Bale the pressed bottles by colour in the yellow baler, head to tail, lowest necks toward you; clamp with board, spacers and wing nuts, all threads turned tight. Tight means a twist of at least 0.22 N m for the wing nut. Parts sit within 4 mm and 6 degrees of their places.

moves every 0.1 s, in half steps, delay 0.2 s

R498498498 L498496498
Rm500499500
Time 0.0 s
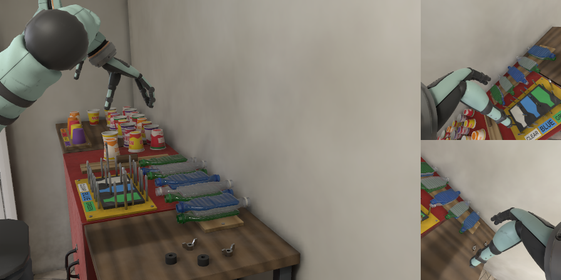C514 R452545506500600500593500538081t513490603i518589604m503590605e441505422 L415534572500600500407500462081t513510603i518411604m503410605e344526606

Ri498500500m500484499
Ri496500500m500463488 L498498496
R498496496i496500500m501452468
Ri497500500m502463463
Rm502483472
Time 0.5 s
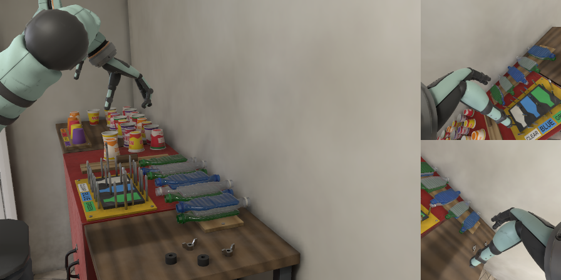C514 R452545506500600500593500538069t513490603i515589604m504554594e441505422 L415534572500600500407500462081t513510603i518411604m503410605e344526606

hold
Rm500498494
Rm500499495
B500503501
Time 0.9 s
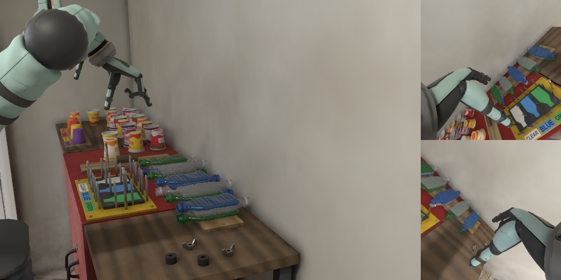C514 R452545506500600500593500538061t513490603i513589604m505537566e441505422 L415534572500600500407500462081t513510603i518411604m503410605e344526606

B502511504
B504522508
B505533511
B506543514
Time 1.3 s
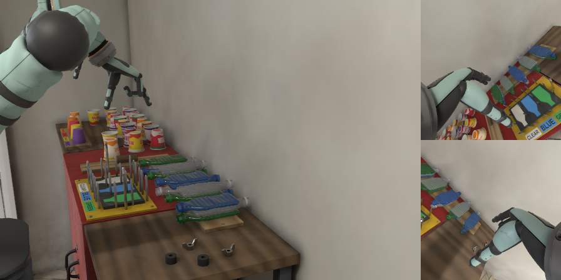C514 R450545512500600501592500539061t513489603i513589604m505536562e441505428 L413533577500600501408500461081t513510603i518411604m503410605e342526611

B507551517
B508557520
B509561521
B509564521
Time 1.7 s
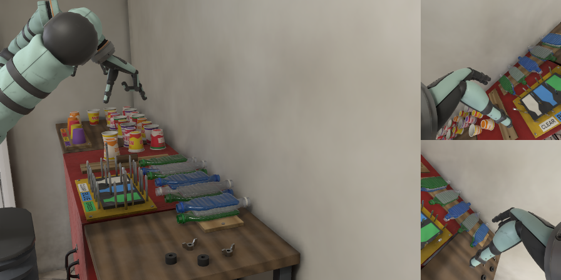C514 R441545543500600500590500544061t513489603i513589604m505536562e437505455 L400534606500600500410500456081t513510603i518411604m503410605e329526632

B509564521
B509562521
B508558520
B507552518
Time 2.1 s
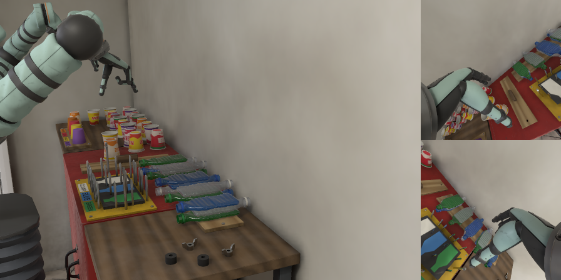C514 R429545576500600500587500550061t513489603i513589604m505536562e431505488 L384534637500600500413500450081t513510603i518411604m503410605e312526658

B506545516
B505536513
B504525509
B503514505
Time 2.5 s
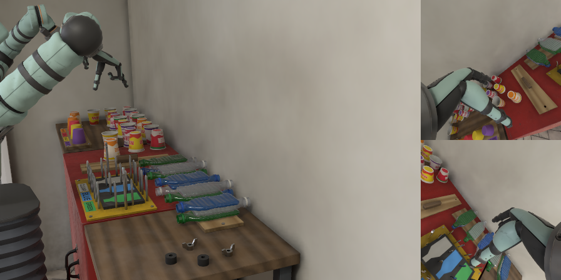C514 R420544597500600500584500554061t513489603i513589604m505536562e426505511 L373534655500600499416500446081t513510603i518411604m503410605e298525676

hold
hold
hold
hold
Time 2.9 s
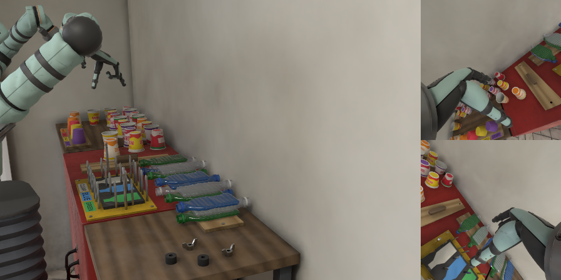C514 R420545600500600500584500554061t513489603i513589604m505536562e425505516 L371534658500600500416500446081t513510603i518411604m503410605e296525679

hold
hold
hold
hold
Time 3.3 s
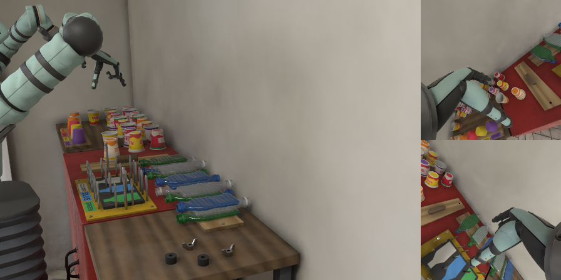C514 R419545601500600500584500554061t513489603i513589604m505536562e425505516 L371534659500600500416500446081t513510603i518411604m503410605e295526679

hold
hold
R498502498 L498500498
R500516500e500512502 L500516500e494506498
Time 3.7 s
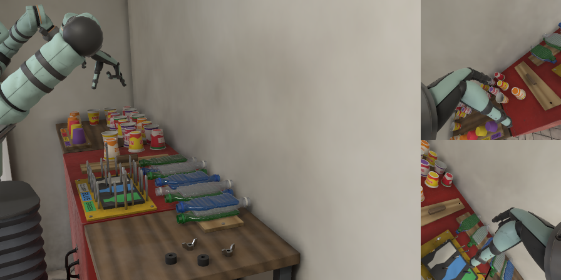C514 R419545600500600500584500554061t513489603i513589604m505536562e425505516 L371534658500600500416500446081t513510603i518411604m503410605e295526679

R502532500e502524502 L502532500e494518498
R502538500e504534502 L502538500e498532500
R500532498e504534502 L500532498e502534502
R496520494e502524500 L496520496e502526502
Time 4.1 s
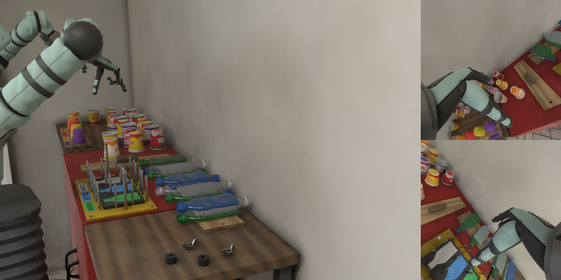C514 R420551601500600500584500554061t513489603i513589604m505536562e425510517 L372541659500600500416500446081t513510603i518411604m503410605e294529679

R494500494e496506498 L494500494e498506500
hold
hold
hold
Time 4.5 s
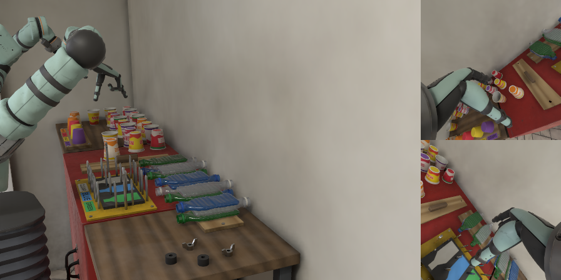C514 R419554600500600500584500554061t513489603i513589604m505536562e425512516 L371543658500600500416500446081t513510603i518411604m503410605e293532679

L500500498
R504502498500502502500
R526510493500518506500
R577532484499550514500
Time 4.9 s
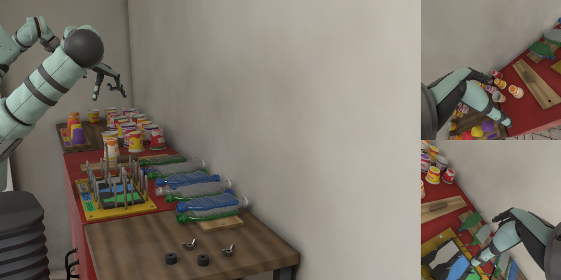C514 R420554600499600500585501552061t513489603i513589604m505536562e425512516 L371543659500600500416500446081t513510603i518411604m503410605e293532679

R638562463497588520500e518522505
R686588430495622520500e522528505
R706604387491642512500e528538506
R697602348488646497500e528540502
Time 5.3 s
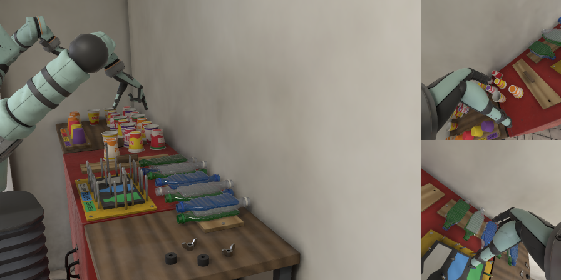C514 R447567592486599502599515494061t513489603i513589604m505536562e429517517 L371543659500600500416500446081t513510603i518411604m503410605e293532679

R661584331485634485500e524536499
R615558344483608479500e518528503
R566530389485570481500
R527510447491532489500
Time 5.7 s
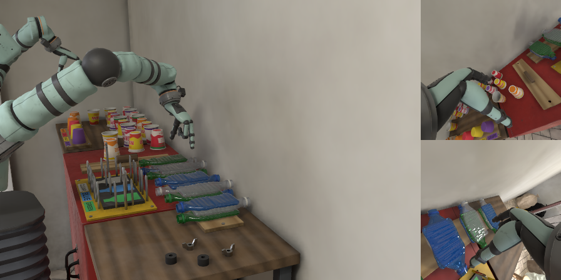C514 R485587556497600502544504410061t513489603i513589604m505536562e434525516 L371543658500600500416500446081t513510603i518411604m503410605e293532679

hold
hold
hold
hold
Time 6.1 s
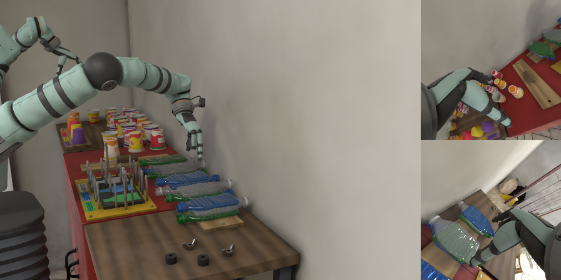C514 R487588553500600500537500407061t513489603i513589604m505536562e435526516 L371543658500600500416500446081t513510603i518411604m503410605e293532679

hold
R498496496
R496494496
hold
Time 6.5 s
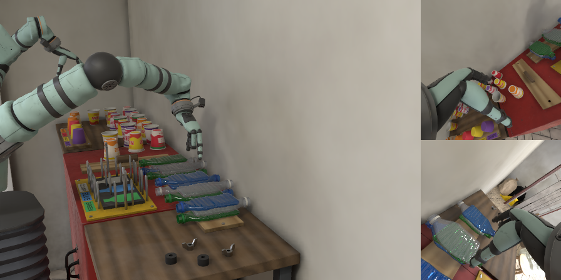C514 R487588553500600500537500407061t513489603i513589604m505536562e434526516 L371543658500600500416500446081t513510603i518411604m503410605e293532679

hold
R500506498
R502516500
R506530502
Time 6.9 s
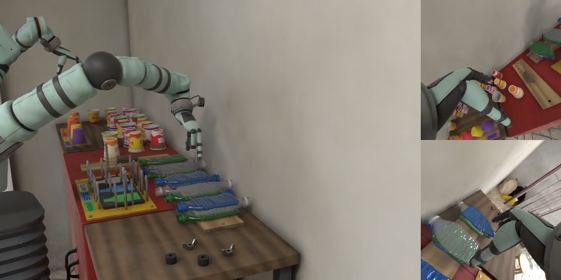C514 R487588552500600500537500407061t513489603i513589604m505536562e435526516 L371543658500600500416500446081t513510603i518411604m503410605e293532679

R510544503
R510552503502500498500
R510550503
R506536502
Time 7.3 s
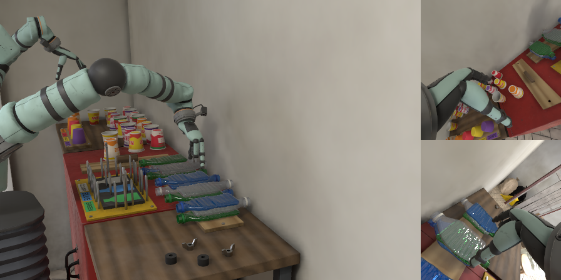C514 R489598553500600500537500407061t513489603i513589604m505536562e437531518 L371543658500600500416500446081t513510603i518411604m503410605e293532679

R502520500
R500506498
hold
hold
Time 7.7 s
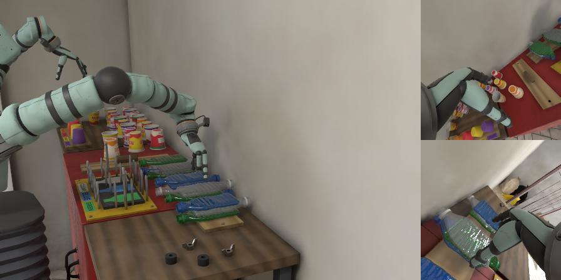C514 R490604554500600500537500407061t513489603i513589604m505536562e439535519 L371543658500600500416500446081t513510603i518411604m503410605e293532678

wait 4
R498508498
R498520498
R500534498500498500500
R502546496
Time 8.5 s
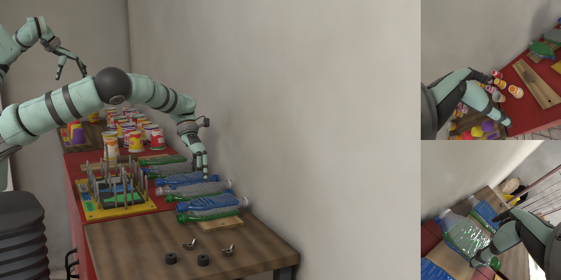C514 R490605554500600500537500407061t513489603i513589604m505536562e439536519 L371543658500600500416500446081t513510603i518411604m503410605e293532679

R500540496500498500500
R500524498
R498510498
hold
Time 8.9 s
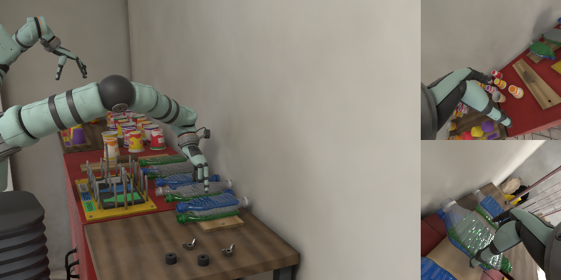C514 R491615554500600500539500408061t513489603i513589604m505536562e441541520 L371543658500600500416500446081t513510603i518411604m503410605e293532679

hold
hold
Rt500502501i500498501
Rt500505501i500496501
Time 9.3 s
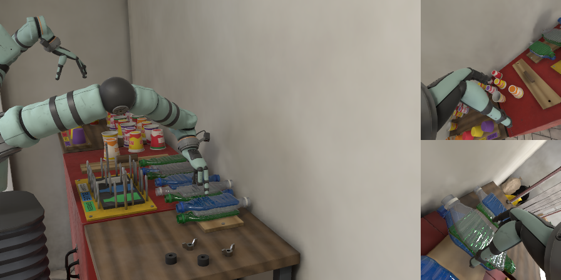C514 R491615554500600500539500408061t513489603i513589604m505536562e441541520 L371543658500600500416500446081t513510603i518411604m503410605e293532679

hold
Rt500505501i500495501
Rt500502501
Rt500503501
R498496498t500507502i500497501m500500498
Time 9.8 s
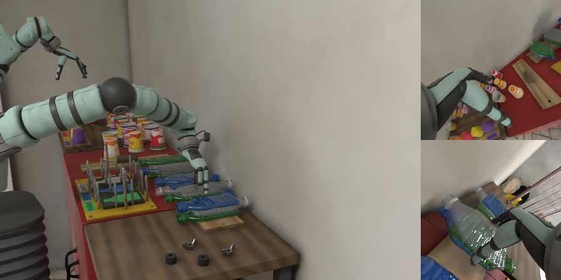C514 R491615554500600500539500408054t513493604i513581606m505536562e441541520 L371543658500600500416500446081t513510603i518411604m503410605e293532679

R498486498m500500497
R496470498t500507501i500497500
R490444497t500507502i500495501m500500497
R484422499502506500500i500494501m500500497
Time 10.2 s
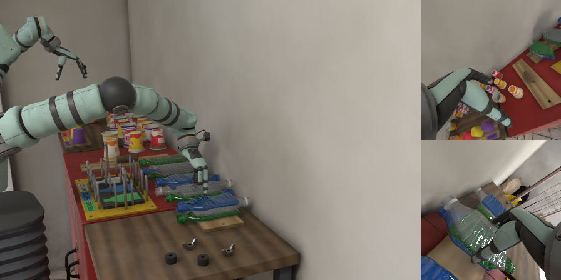C514 R491612554500600500539500408050t513496605i513581606m505536560e441539519 L371543658500600500416500446081t513510603i518411604m503410605e293532679

R466408508504524498500i500493501
R445406521508542498500m500500497
R432432534512558499500t500506501i500494500
R426464542516570499500m500500497
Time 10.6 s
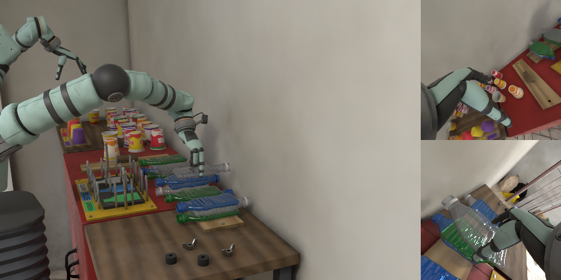C514 R485596555502600503527502404049t513496605i513579607m505536557e436529518 L371543658500600500416500446081t513510603i518411604m503410605e293532678

R424482544516574497500
R424486544516576497500
R424488542516576499500
R424490540514576501500t500506501i500494501m500501499
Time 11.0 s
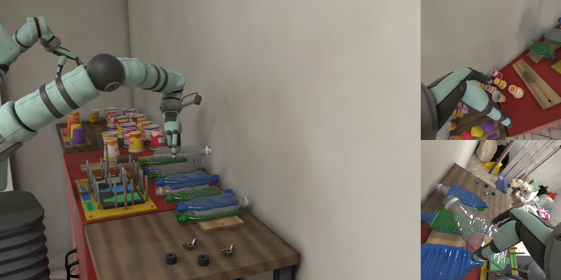C514 R469588565509599512476514404048t513497605i513579606m505536554e435528520 L371544659500600500416500446081t513510603i518411604m503410605e293532679

R428492540512576503500
R432494540510576505500
R436496537510576507500
R440496535508576508500
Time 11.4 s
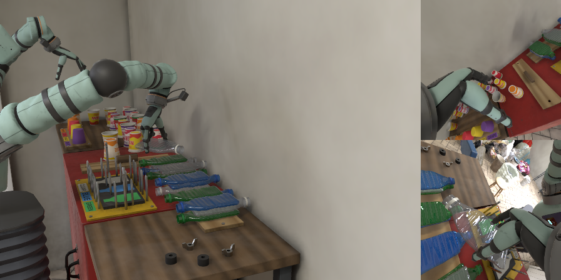C514 R454586575518597515428523434048t513498605i513579606m505537553e438533518 L371543658500600500416500446081t513510603i518411604m503410605e293532679

R444498531505576512500
R448500529505576512500
R448500529505576512500
R448500531503576514500
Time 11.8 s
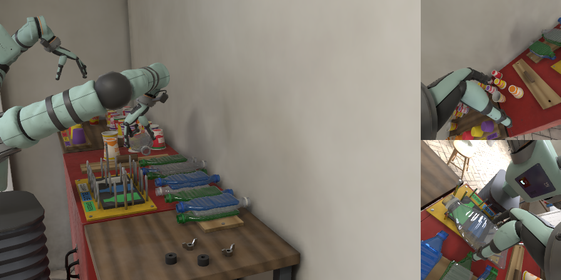C514 R440586583519598507402519492048t513498605i513579606m505537553e441540514 L371543658500600500416500446081t513510603i518411604m503410605e293532679

R448500531503576514500
R448500529505576514500
R448500529505576514500
R450500529505578514500
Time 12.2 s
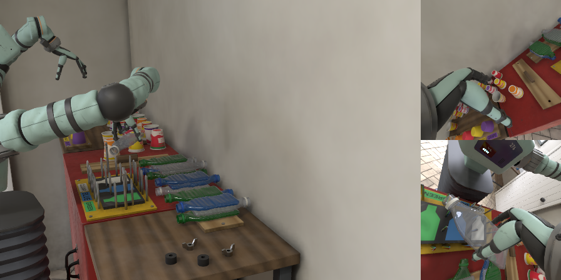C514 R429586590512599501412510547048t513498605i513579606m505537553e442545509 L371543658500600500416500446081t513510603i518411604m503410605e293532679

R450500529505576512500
R450508527505570512500
R463534520503552510500
R479556511504530506500
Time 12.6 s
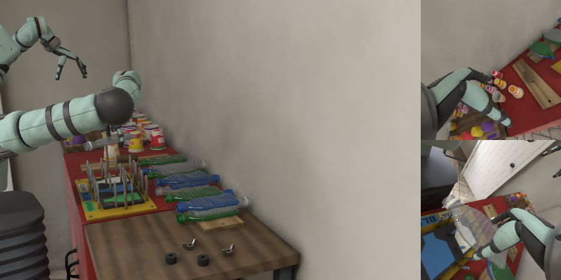C514 R418588596503600499451503587048t513498605i513579606m505537553e442545506 L371543658500600500416500446081t513510603i518411604m503410605e293532679

R492552504
R496534498502504502500
R498516496
hold
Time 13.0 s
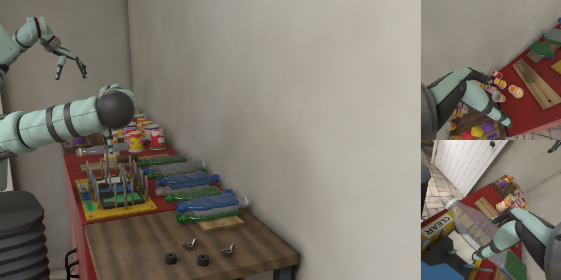C514 R415598598500600500463500593048t513498605i513579606m505537553e443549506 L371543658500600500416500446081t513510603i518411604m503410605e293532679

hold
hold
hold
hold
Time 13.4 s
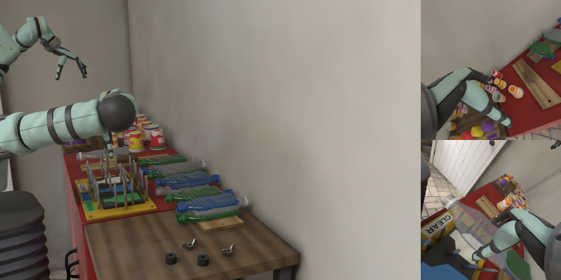C514 R415599598500600500463500593048t513498605i513579606m505537553e443549506 L371543658500600500416500446081t513510603i518411604m503410605e293532679

hold
hold
R498510498
R498526500t500505501i500493501
R500548500500502500500
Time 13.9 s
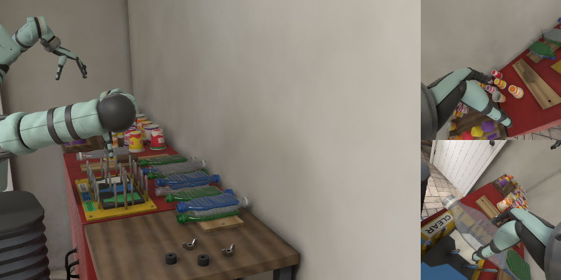C514 R415601598500600500463500593048t513498605i513579606m505537553e443550506 L371543658500600500416500446081t513510603i518411604m503410605e293532679

R500566498500504500500
R500568498500504498500
R500560498
R498542498500502500500
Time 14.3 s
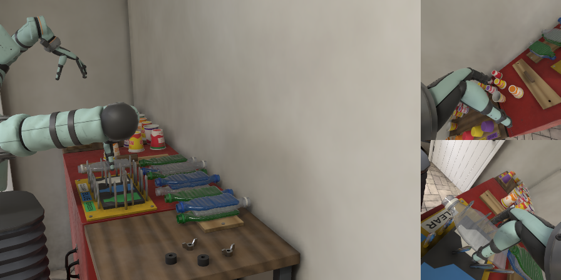C514 R416615598500600500465500594048t513497605i513578606m505537553e445557508 L371543658500600500416500446081t513510603i518411604m503410605e293532679

R498526498
R498512498
hold
hold
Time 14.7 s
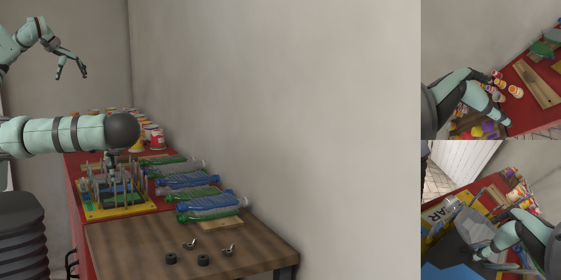C514 R416621598500600500466500594048t513497605i513578606m505537553e445561508 L371543658500600500416500446081t513510603i518411604m503410605e293532679

R498496498
hold
R498498498t500503500i500497500
Rt499500500i500499500
Rt500499500i500501500
R498498498t500498500i500502500
Rt501498500i500502500
Ri500502500
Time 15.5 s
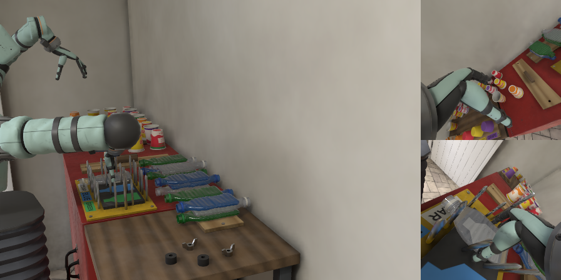C514 R416621598500600500466500594051t512495605i513580606m505537553e445561508 L371543658500600500416500446081t513510603i518411604m503410605e293532679

Rt500498500i500503500
hold
Rt500498499i500504499m500499504
Rt500498499i500505498m500499506
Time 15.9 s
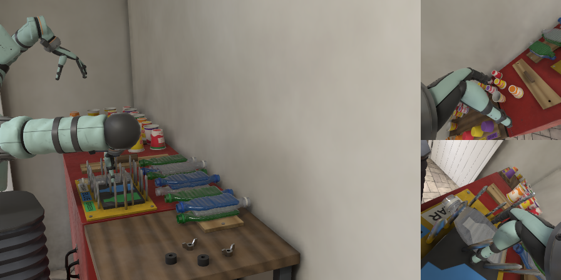C514 R416621598500600500466500594055t513493604i513584606m505537553e445561508 L371543658500600500416500446081t513510603i518411604m503410605e293532679

Rt500497499m500499506
Rm500500505
Rm500500504
Ri500504499
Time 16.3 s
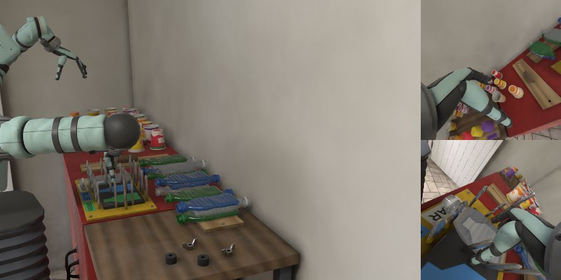C514 R416621598500600500466500594058t513490603i513585605m505536559e445561508 L371543658500600500416500446081t513510603i518411604m503410605e293532679

hold
hold
R498486498t500502501i500501500
R498470498t500501500
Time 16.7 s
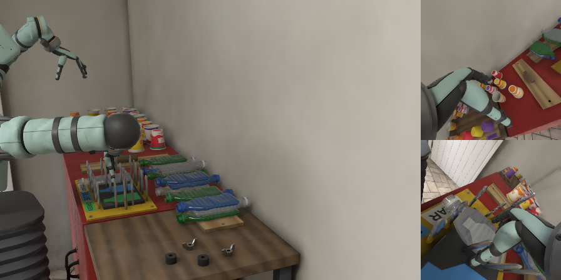C514 R416621598500600500466500594060t513490603i513587604m505536562e445561508 L371543658500600500416500446081t513510603i518411604m503410605e293532679

R498446498
R498426498
R500406498e492450494
R504396496
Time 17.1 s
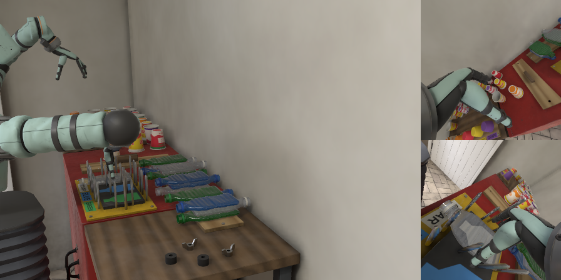C514 R416612598500600500466500594059t512490603i513588604m505536562e444556507 L371543658500600500416500446081t513510603i518411604m503410605e293532679

R533406488
R567426478500498500500
R596460469
R612490464
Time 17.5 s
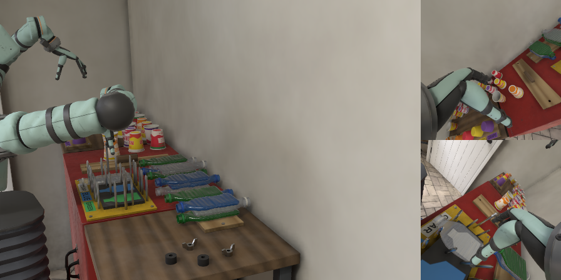C514 R421592597500600500466500594059t513491603i513588604m505536562e442547502 L371543658500600500416500446081t513510603i518411604m503410605e293532679

R618500464500498500500
R618502464
R616504464
R614506464
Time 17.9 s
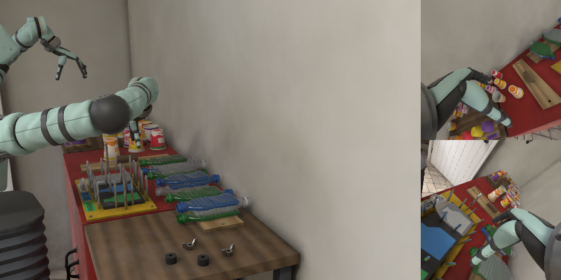C514 R446589589499600500464499593059t513491603i513588604m505536562e442550497 L371543658500600500416500446081t513510603i518411604m503410605e293532679

R612510466498498498500
R606520468
R577542476
R545558484500500496500
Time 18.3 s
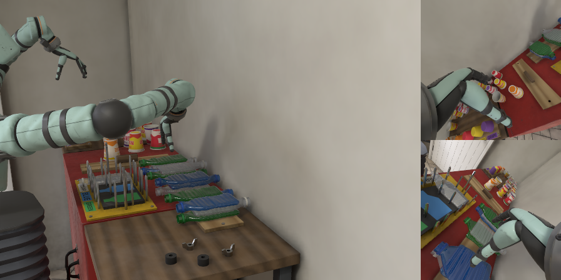C514 R474592581499600500463499593059t513491603i513588604m505536562e443553501 L371543658500600500416500446081t513510603i518411604m503410605e293532679

R520550493
R504532498
R498514498
hold
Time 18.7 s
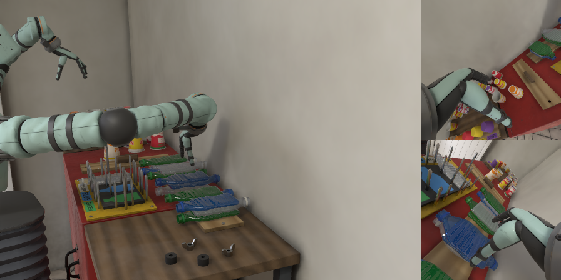C514 R481603579500600500463500593059t513491603i513588604m505536562e444558503 L371543658500600500416500446081t513510603i518411604m503410605e293532679

hold
hold
hold
hold
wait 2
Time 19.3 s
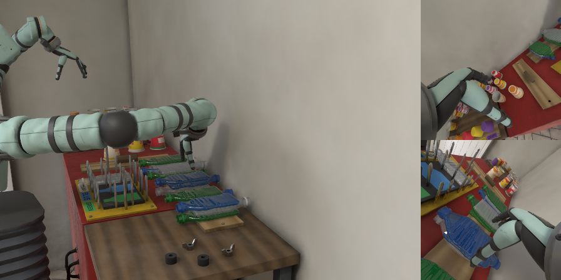C514 R481603579500600500463500593059t513491603i513588604m505536562e444558503 L371543658500600500416500446081t513510603i518411604m503410605e293532679

R496508500
R496520500500498500500
R496534500
R498544500500498500500
R496538500
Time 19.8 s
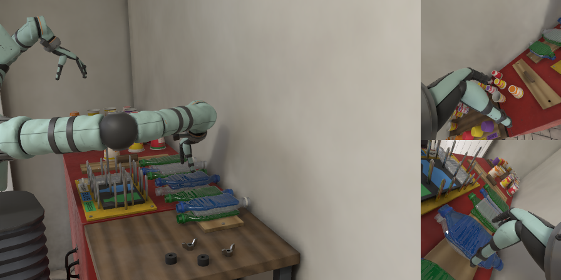C514 R480610579500600500462500593059t513491603i513588604m505536562e444561503 L371543658500600500416500446081t513510603i518411604m503410605e293532679

R496524500500498500500
R496510500
hold
R498498498
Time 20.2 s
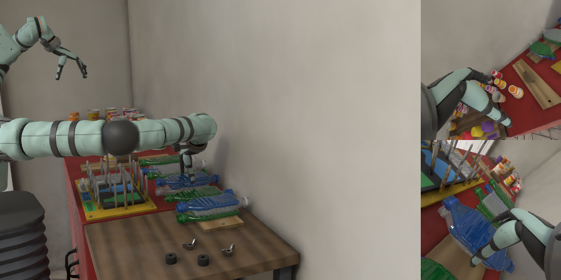C514 R480615579500600500461500592059t513491603i513588604m505536562e445564504 L371543658500600500416500446081t513510603i518411604m503410605e293532679

hold
Rt500503501i500494501
Rt500505501i500492501
Rt500505501
Ri500495500
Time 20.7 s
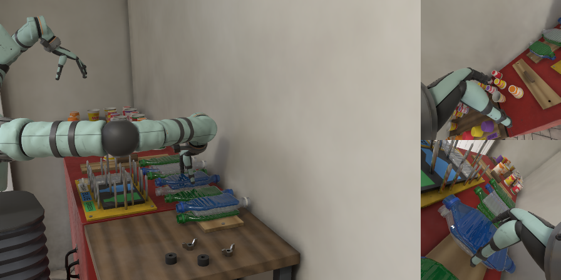C514 R480615579500600500461500592054t513493604i513582605m505536562e445564504 L371543658500600500416500446081t513510603i518411604m503410605e293532679

Rt500500501i500498501
Rt500504502i500493501m500500499
R498494500t500507502i500492501m500500497
R498484500
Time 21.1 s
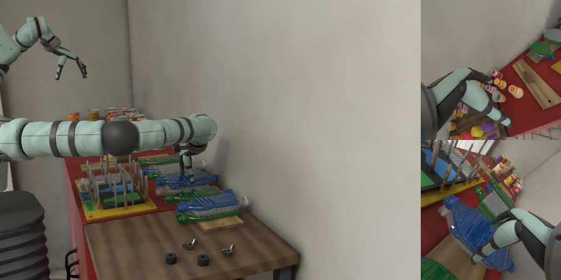C514 R480615579500600500461500592052t513494604i513580606m505536562e445564504 L371543658500600500416500446081t513510603i518411604m503410605e293532679

R498468498t500508502i500493501m500500497
R496442498i500493500m500500497
R488416499i500492500
R464402498m500500497
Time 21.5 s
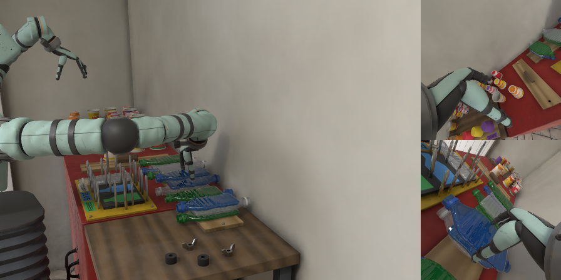C514 R480608579500600500461500592049t513496605i513578606m505536558e444560503 L371543658500600500416500446081t513510603i518411604m503410605e293532679

R438402497
R406428495500502500500
R382460496m500500498
R370482495e481480453
